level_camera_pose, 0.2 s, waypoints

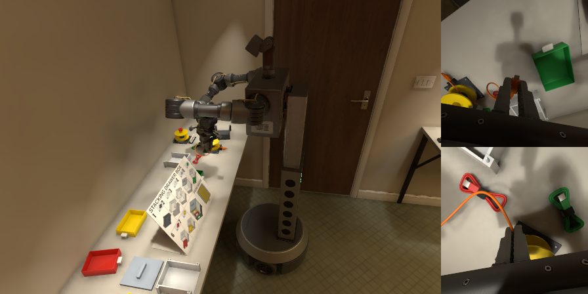R -214 990 1575, -13 99 -7, -48 0 87, 2. L -144 875 1339, -12 99 11, -81 -3 -59, 13. Base. Camera 1068, -4 54 84, 100 8 0
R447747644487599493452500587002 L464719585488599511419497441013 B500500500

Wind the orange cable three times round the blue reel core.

R447747644487599493452500587000 L471730581493600507431500428000
